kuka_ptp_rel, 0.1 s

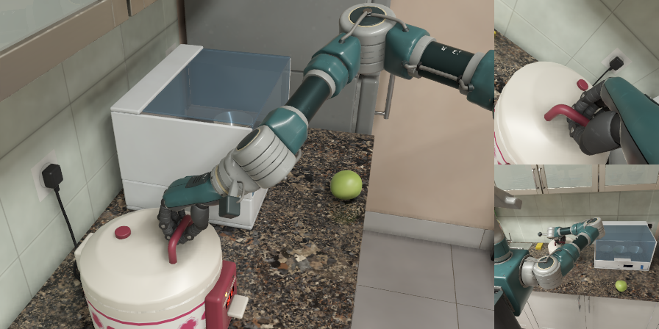R joints 97 30 -110 103 -138 65 -90, 618 -25 1117, 18 0 -98, 98 0 18, 0, tips 16 46 119, 22 54 123, 5 53 121, -12 56 121, -28 62 110. Torso joints 856. Camera 337 584 1687, 22 -81 -54, -97 -26 0

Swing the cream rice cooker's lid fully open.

PTP_REL {A1 0.03, A2 -0.05, A3 0.02, A4 -0.04, A5 0.05, A6 0.01, A7 -0.03}
SET_thumb({thumb_x -0.4, thumb_y -1.0, thumb_z 0.9})
SET_ring({ring_x -0.4, ring_y -1.0, ring_z -0.4})
